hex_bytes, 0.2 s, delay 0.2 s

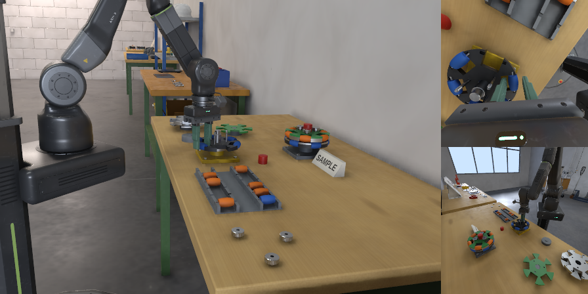R -46 332 1203, 0 100 -1, -72 -1 -69, 33. Base. Camera 388, 1 27 96, 100 -3 0

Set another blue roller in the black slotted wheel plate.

7FF7F9804800800800C47800800800
